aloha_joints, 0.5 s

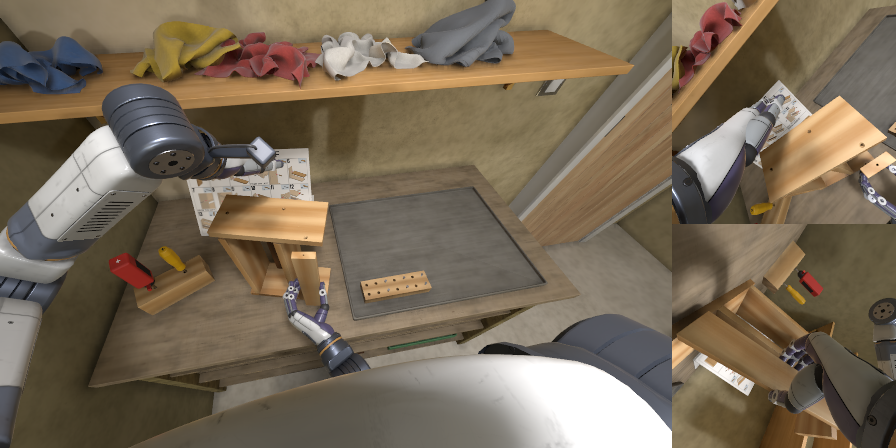R joints -36 -4 -27 110 -11 13 -99, 380 -11 163, 97 -26 3, 26 97 -1, 43, tips 14 15 125, 23 73 125, 5 73 125, -12 73 122, -28 83 110. L joints 68 30 -54 124 55 -102 53, 477 58 402, -3 1 -100, -93 37 3, 30, tips 56 -104 74, 26 -143 97, 5 -154 102, -18 -145 97, -40 -124 84. Torso joints 876. Base. Head -14 52. Camera 123 -18 741, 60 -15 -79, -24 -97 0
[1.194, 0.528, -0.934, 2.162, 0.956, -1.780, 0.927, 0.31, 0.056, -0.104, 0.074, 0.026, -0.143, 0.097, 0.005, -0.154, 0.102, -0.018, -0.145, 0.097, -0.040, -0.124, 0.084, -0.637, -0.070, -0.465, 1.929, -0.195, 0.218, -1.725, 0.45, 0.014, 0.015, 0.125, 0.023, 0.073, 0.125, 0.005, 0.073, 0.125, -0.012, 0.073, 0.122, -0.028, 0.083, 0.110, 0.876, 0.000, 0.000, 0.000, -0.243, 0.908]

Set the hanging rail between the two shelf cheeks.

[1.194, 0.529, -0.934, 2.162, 0.956, -1.779, 0.928, 0.31, 0.055, -0.104, 0.074, 0.026, -0.143, 0.097, 0.005, -0.154, 0.102, -0.018, -0.144, 0.098, -0.040, -0.124, 0.085, -0.589, -0.062, -0.456, 1.927, -0.145, 0.165, -1.732, 0.29, 0.021, 0.075, 0.094, 0.020, 0.038, 0.111, 0.005, 0.054, 0.118, -0.012, 0.063, 0.119, -0.028, 0.083, 0.110, 0.877, 0.000, 0.000, 0.000, -0.241, 0.908]
